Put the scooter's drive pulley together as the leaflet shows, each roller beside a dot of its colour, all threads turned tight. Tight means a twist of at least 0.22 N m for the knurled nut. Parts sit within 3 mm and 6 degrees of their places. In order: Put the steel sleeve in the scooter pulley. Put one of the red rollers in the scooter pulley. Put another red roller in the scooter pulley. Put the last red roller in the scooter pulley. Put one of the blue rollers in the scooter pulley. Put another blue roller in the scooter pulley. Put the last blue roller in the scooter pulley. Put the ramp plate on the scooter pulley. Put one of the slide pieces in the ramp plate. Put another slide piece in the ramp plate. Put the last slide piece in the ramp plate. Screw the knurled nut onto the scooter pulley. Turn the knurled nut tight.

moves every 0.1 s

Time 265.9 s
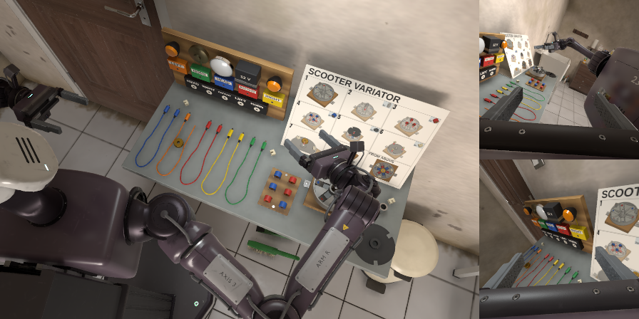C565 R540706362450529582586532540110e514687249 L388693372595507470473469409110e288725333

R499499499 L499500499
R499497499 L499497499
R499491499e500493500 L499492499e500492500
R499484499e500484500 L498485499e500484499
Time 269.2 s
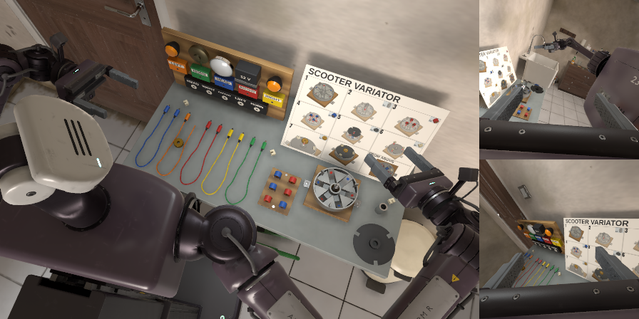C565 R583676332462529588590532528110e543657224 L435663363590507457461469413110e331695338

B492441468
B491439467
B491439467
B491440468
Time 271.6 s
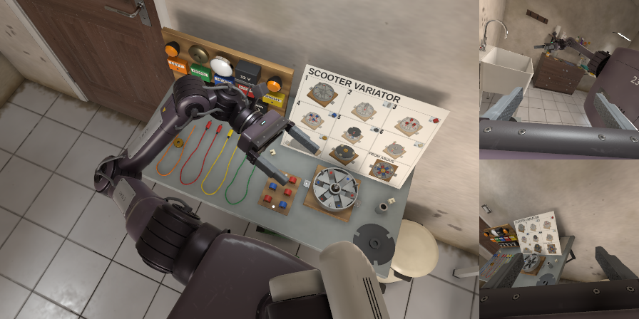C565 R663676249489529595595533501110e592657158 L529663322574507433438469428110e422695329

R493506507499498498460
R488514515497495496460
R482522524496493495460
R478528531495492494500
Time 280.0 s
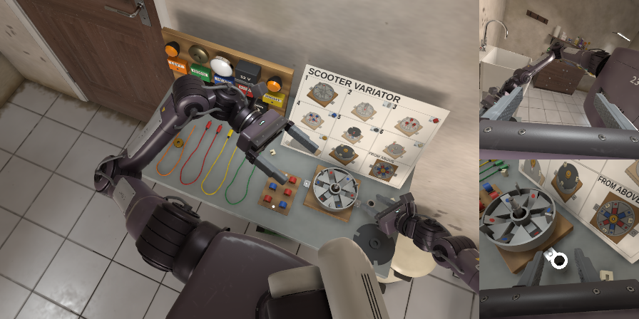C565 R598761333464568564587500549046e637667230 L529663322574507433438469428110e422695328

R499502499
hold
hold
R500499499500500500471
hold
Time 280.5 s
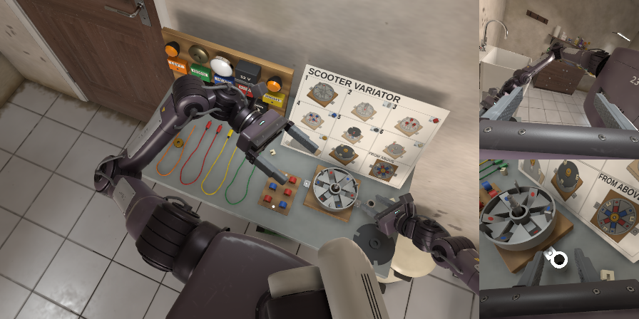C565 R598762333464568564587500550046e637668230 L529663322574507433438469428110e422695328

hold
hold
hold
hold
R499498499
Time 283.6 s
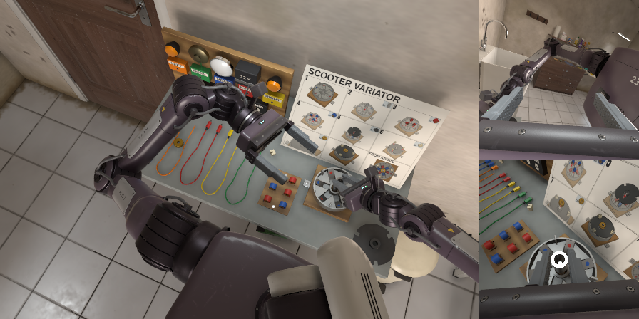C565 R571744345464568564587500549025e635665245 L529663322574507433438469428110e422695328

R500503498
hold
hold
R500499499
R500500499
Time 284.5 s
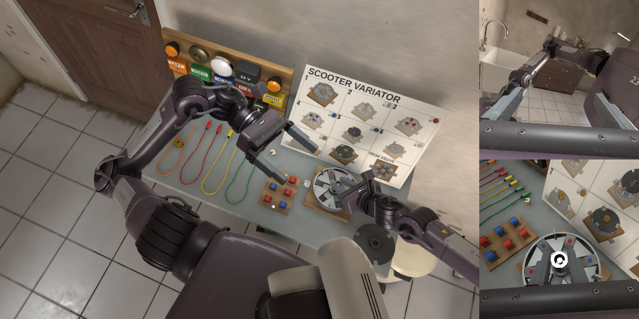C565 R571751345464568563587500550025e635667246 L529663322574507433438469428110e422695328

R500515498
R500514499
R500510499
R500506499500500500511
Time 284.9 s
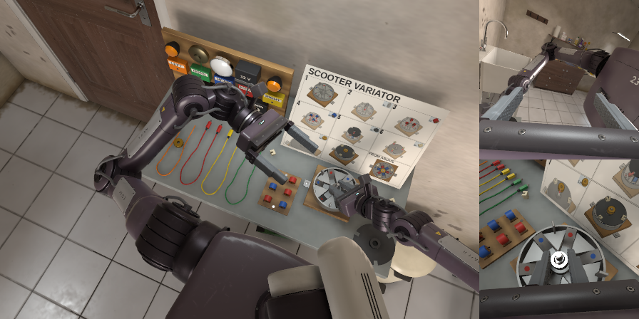C565 R571757345464568563587500550025e634671247 L529663322574507433438469428110e422695328

hold
hold
hold
hold
hold
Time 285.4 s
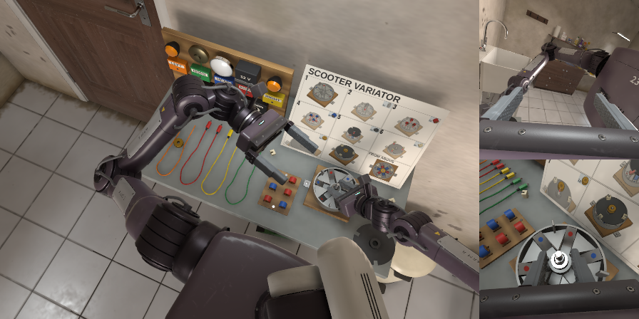C565 R571757345464568563587500550036e633671247 L529663322574507433438469428110e422695328

R500491499
R499482499
R494475498500499500500
R486472497500496500497
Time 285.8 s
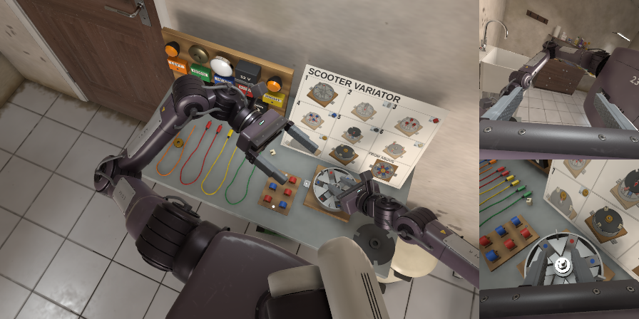C565 R569749345463568563586500551036e634668246 L529663322574507433438469428110e422695328

R471479495500490500500e498489513
R457489494500485500500
R449500494500482500500
R447508493500481500500
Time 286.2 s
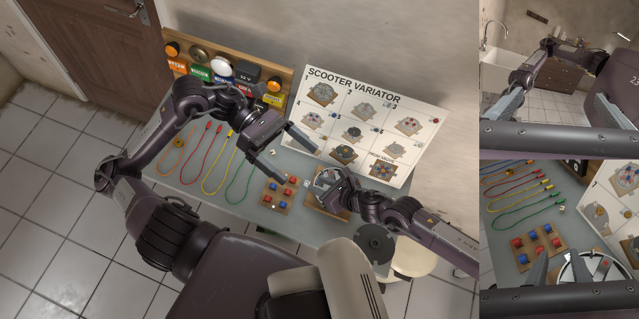C565 R550746343449568553572500569033e632666254 L529663322574507433438469428110e422695328

R448513492500482500500
R448516492500482500500
R449519492500483500500
R452520493500484500500
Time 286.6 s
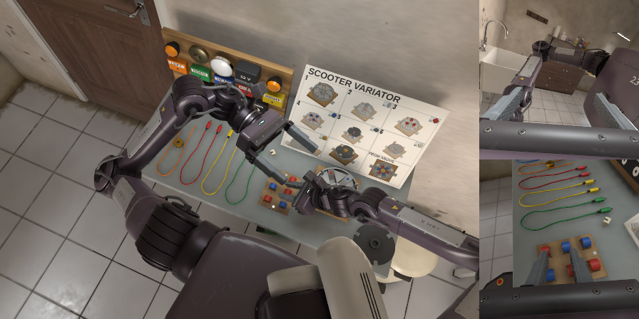C565 R527754340437569537551500586033e623671268 L529663322574507433438469428110e422695328

R461517494500487500500
R473512495500491501500
R487506496500495501500
hold
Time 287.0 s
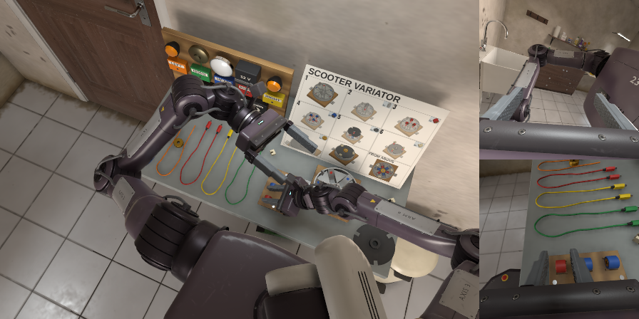C565 R516759339433568529540501592033e615675276 L529663322574507433438469428110e422695328

hold
hold
hold
hold
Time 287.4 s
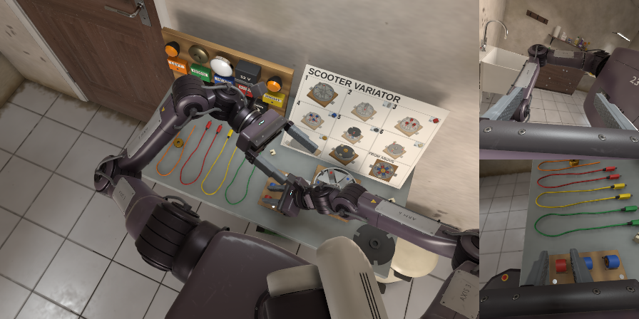C565 R517758339433568529540501591033e615675276 L529663322574507433438469428110e422695328

R500505499
R501511500501499500500
R501514499
R500513499
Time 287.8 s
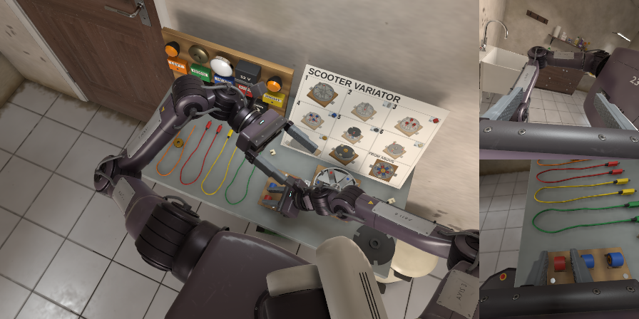C565 R517763339433568529539500592033e614678276 L529663322574507433438469428110e422695328

R500509499
R500505499
R501502499
hold
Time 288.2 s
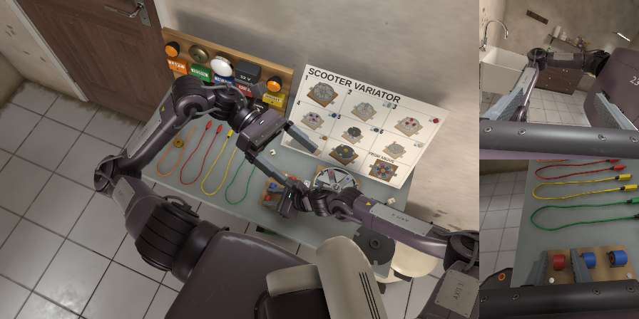C565 R517766339433568529540500592033e613679277 L529663322574507433438469428110e422695328

R501500498500500500480
hold
R500499499
hold
hold
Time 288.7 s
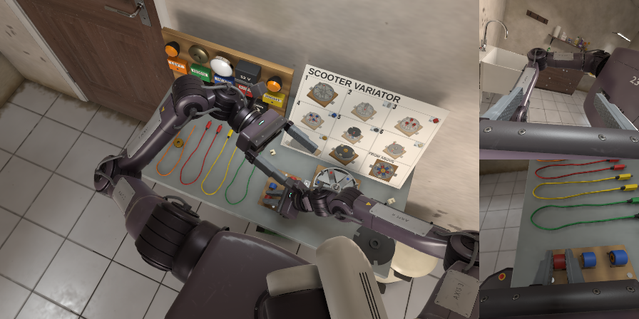C565 R517766339433568529540500592017e613679277 L529663322574507433438469428110e422695328

hold
R501498499
R502491499500500500495
R504484500500501500500e505487501
R512477502500507500500e511485495
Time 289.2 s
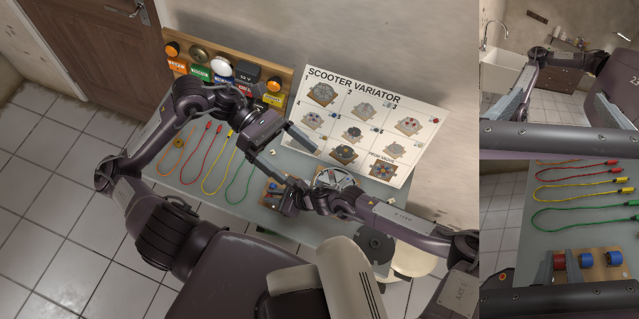C565 R518762339433568529540500592017e615677277 L529663322574507433438469428110e422695328

R521474504500513499500e517489486
R527477505500516499500e519490482
R530480507500517500500
R531483508499517500500
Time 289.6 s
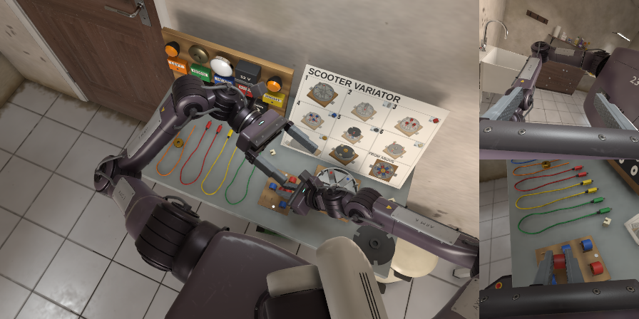C565 R529752342442569543560500580017e623672269 L529663322574507433438469428110e422695328

R531485508499517500500
R531487507500518500500
R531489507500518500500
R531491507500517499500
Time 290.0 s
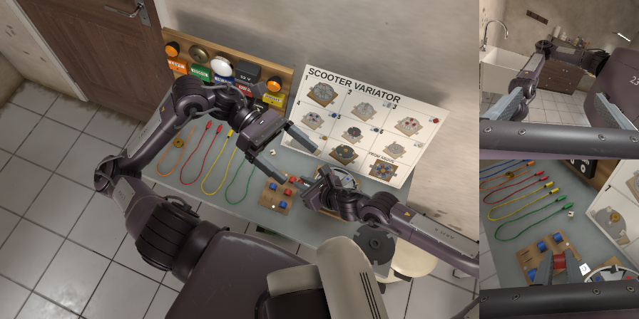C565 R541747345454569555577501564017e628669261 L529663322574507433438469428110e422695328

R531493507500517499500
R532495508500518500500
R531498507499518500500
R531500507499518499500
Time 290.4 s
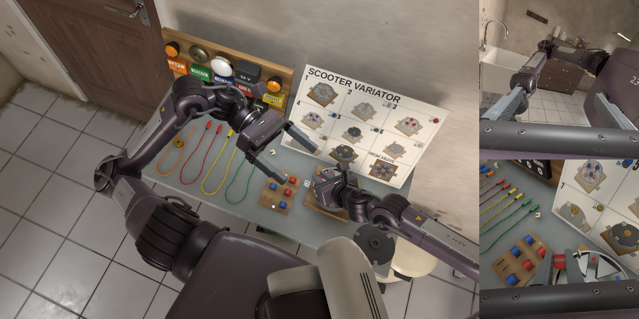C565 R557745350473570566593501537017e630669257 L529663322574507433438469428110e422695328

R531502507500517499500
R528507507500516500500
R523512505500515500500
R515514503500509499500
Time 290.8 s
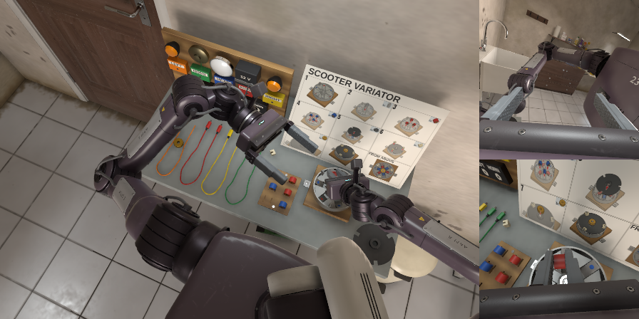C565 R568747353488571570599501516017e630671255 L529663322574507433438469428110e422695328

R507514500
R502509499
hold
hold
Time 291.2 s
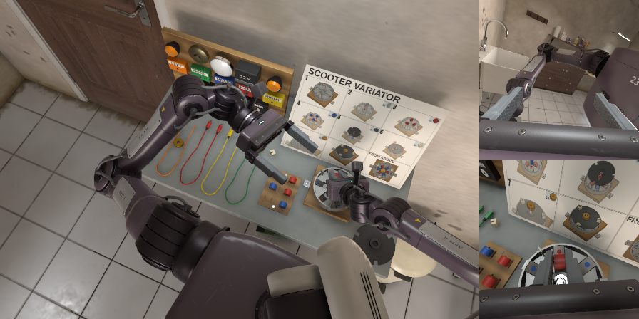C565 R571752353493571570599500511017e630673256 L529663322574507433438469428110e422695328

hold
R500505499
R500511499
R500512499e497503505
R499511499
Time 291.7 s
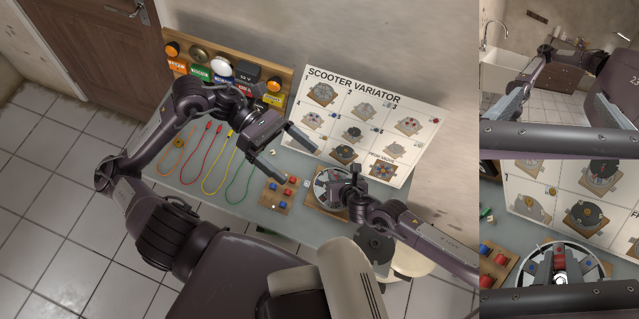C565 R571756354492571570599500511017e629674257 L529663322574507433438469428110e422695328

R500508499
R500506498500500500510
R500502498500500500508
hold
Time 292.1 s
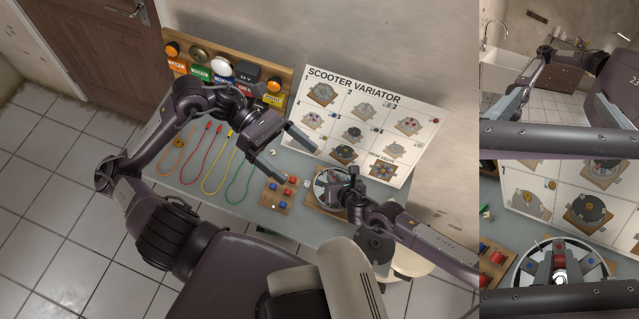C565 R571759353492571570599500511017e628676257 L529663322574507433438469428110e422695328

hold
hold
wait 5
R501500499
hold
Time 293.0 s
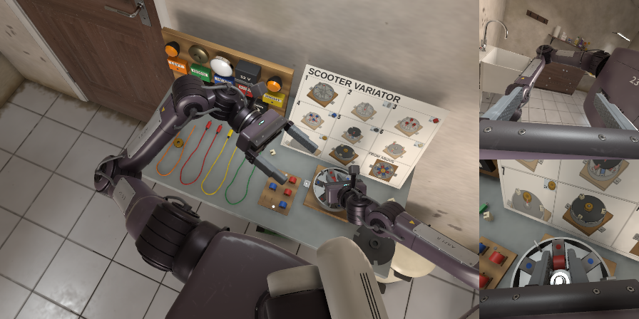C565 R571759354492571570599500511025e628676257 L529663322574507433438469428110e422695328

hold
R500499498
hold
R500498499 L500501499500500500460
R500492499 L501511501501500501460
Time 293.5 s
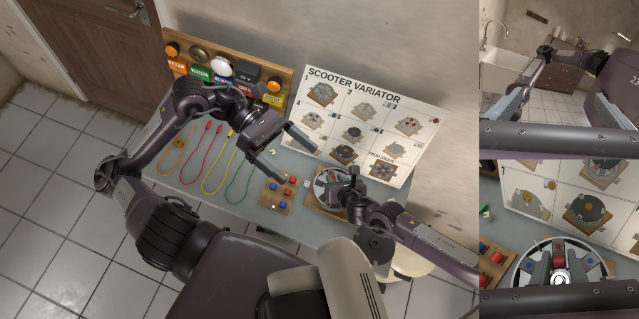C565 R571758353492571570599500511025e628675257 L529664323574507433438469428110e422695328

R501483498 L502524503502499501460
R506476496 L502537506503499502500
R513472493 L503547509505499504460
R525474488501499501500 L504551510507498505460
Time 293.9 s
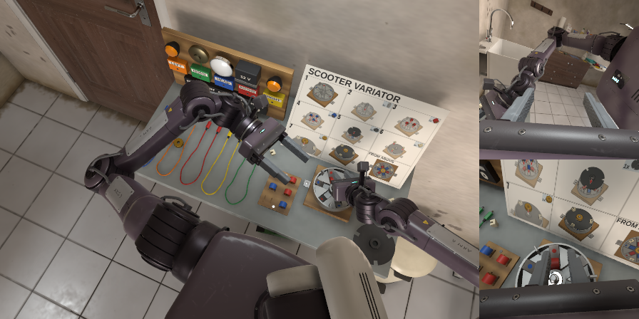C565 R575748351492571570599500511025e632671253 L530682326574514434440471426069e418692327

R536480483502498501500 L505552510509497505460
R542487480 L505553509509497506472e502497504
R544492479502499500500 L504553510510497506500e505501504
R544496479503498500500 L503552511510497507500
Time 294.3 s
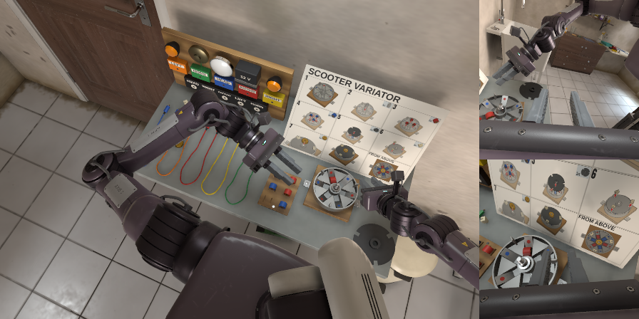C565 R594743343490568572599500513025e637665235 L532706331575529441445477420033e418690328

R544499479502498500500 L503553511511497507500
R544502480502498500500 L504553510511497507500
R543504481 L504553511512496508500
R535505483501499501500 L504552512513496509500
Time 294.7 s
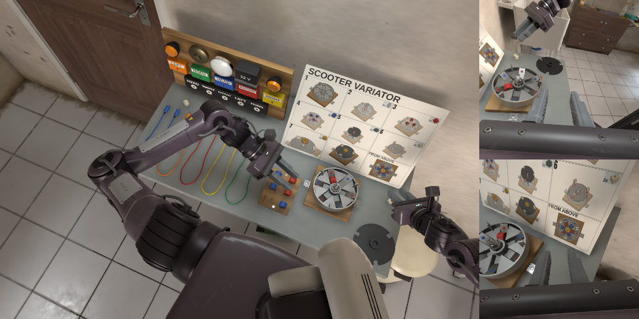C565 R611744335488567574599500516025e637662219 L534727336574544449451484414033e420692329

R525504487501499501500 L503553511513496509500
R513502493501499500500 L503553511513496508500
L502551511513496508500
L502541509511496507500
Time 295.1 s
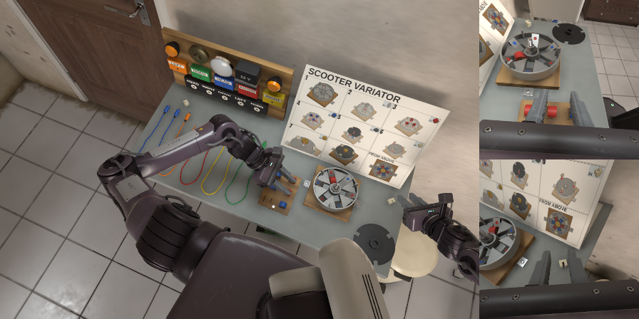C565 R618745332487566574599500517025e637662215 L536753342569564465458497409033e424696329

L501530506508497506500e508511497
Re501497505 L500515502
hold
hold
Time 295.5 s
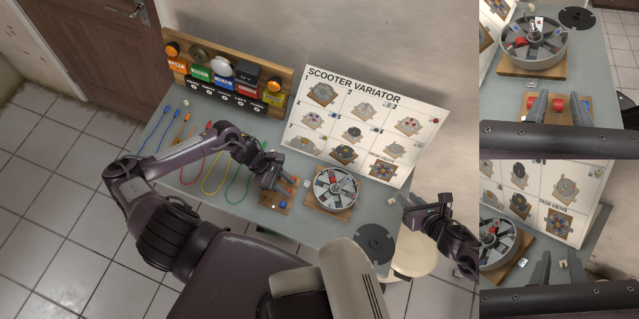C565 R618745332487566574599500517025e637661215 L536759343567568470459500409033e426699328

hold
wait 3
R498500500
L499499499
hold
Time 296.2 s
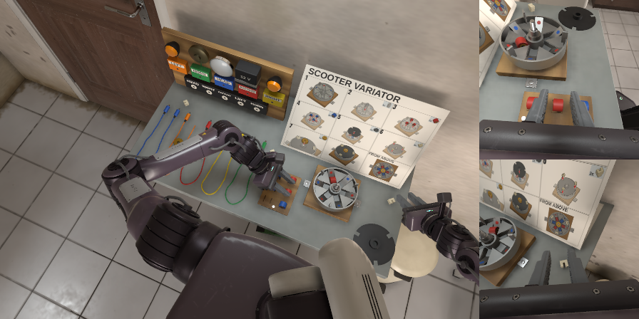C565 R617745332487566574599500517025e637661216 L536758343567568470459500409033e425699328

hold
L500505499501499500500
L500510499
L500513499
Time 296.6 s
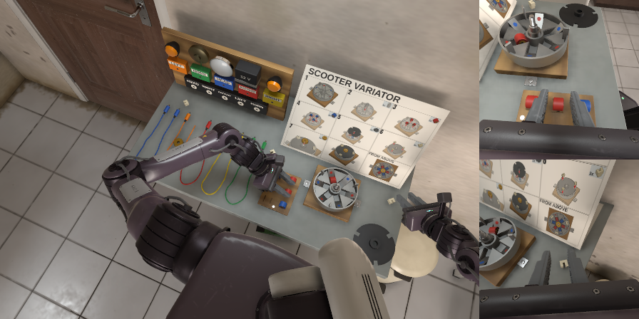C565 R617745332487566574599500517025e637661216 L537761343567568471460500408033e426699328

L499513500
L499510499
L499505499
L499502499
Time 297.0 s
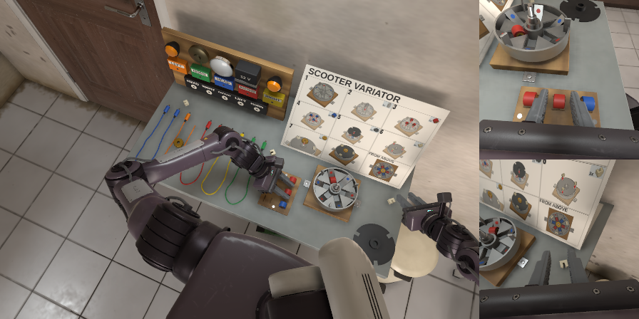C565 R617745332487566574599500517025e637661216 L537765343567568471460500408033e427701327

hold
hold
L500499500500500500479
hold
L499499499
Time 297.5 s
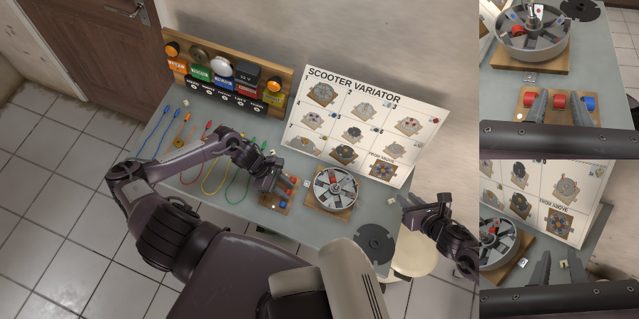C565 R617745332487566574599500517025e637661216 L537765343567568471460500408033e427701327

hold
hold
hold
hold
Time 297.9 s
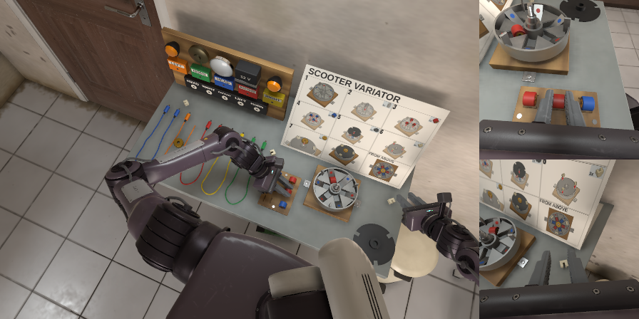C565 R617745332487566574599500517025e637661216 L537765343567568471460500408017e427701327

hold
L500498499
L502491499
L505482499
L514472499
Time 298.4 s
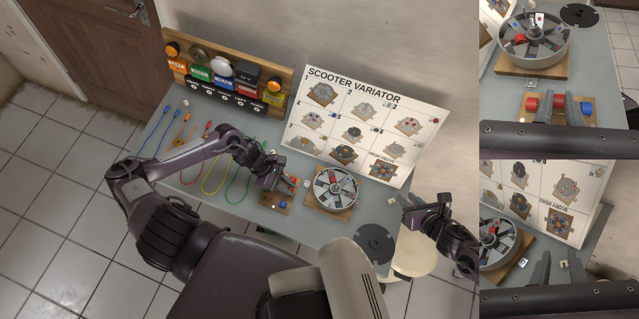C565 R617745332487566574599500517025e637661216 L538760343567568471460500408017e427700328

L525465498
R500499499 L533464497500500501500
L537467496
L541473496501500501500
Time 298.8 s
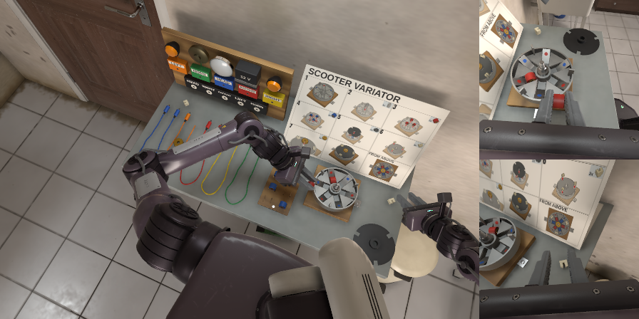C565 R618745332487566574599500517025e637661216 L554745342566569471460500408017e437701334

L544480496
L546488496
L545497497500500501500e549506508
L538511497
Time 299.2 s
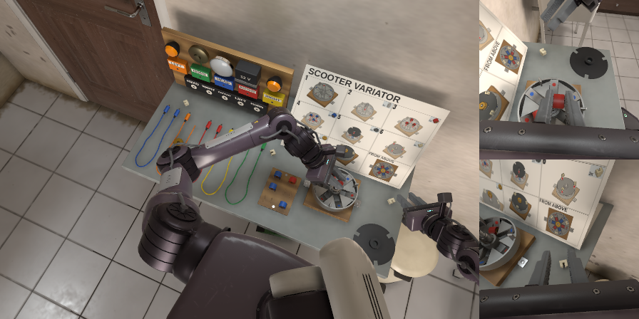C565 R618745332487566574599500517025e637661215 L574742340565570471460500408017e457704339

L528522497501500500500
L515524498501500500500
L504519500
L499510500
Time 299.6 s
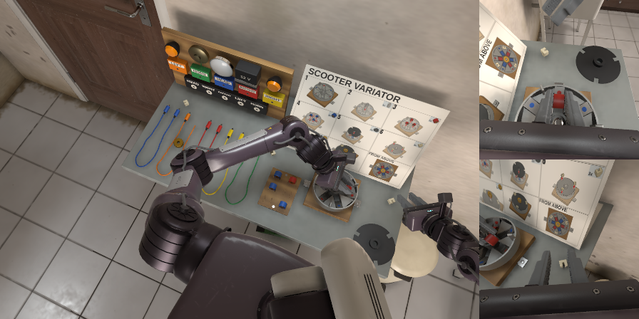C565 R618745332487566574599500517025e637661215 L581752340565571472460500408017e465706338

hold
hold
hold
L498506500
L498512500
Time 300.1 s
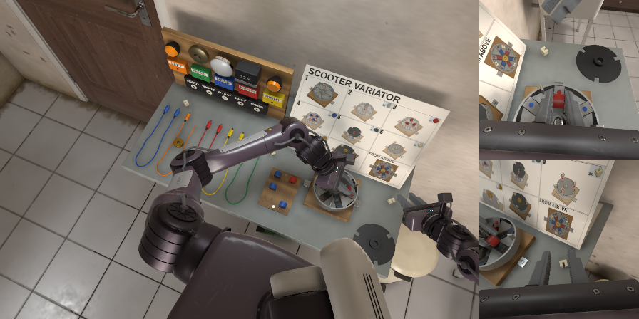C565 R618745332487566574599500517025e637661215 L581753340565571472460500408017e464706337

L498513500
L498510500
L498508500
L498506500500500500510
